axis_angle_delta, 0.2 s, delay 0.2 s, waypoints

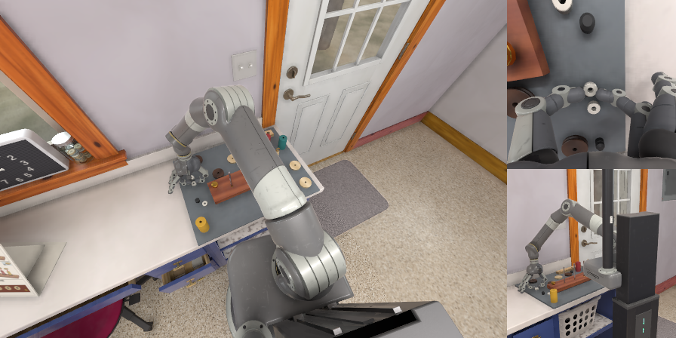R 576 300 800, -16 6 -99, 1 100 6, 17, tips 0 -23 158, 30 108 169, 0 17 160, -30 108 169. Base. Head -15 56. Camera 10 139 1662, 55 -14 -83, -25 -97 0

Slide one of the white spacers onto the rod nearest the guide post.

position: -0.3 -4.3 5.4; rotation: 0.00 -0.04 -1.00 5.0; gripper: 0.3; thumb: 0.0 0.5 -0.3; index: 0.0 -1.2 0.6; middle: 0.0 -0.8 -0.4; ring: 0.0 -1.1 0.6
base: 0.0 0.0 0.0
head: 0.1 0.0
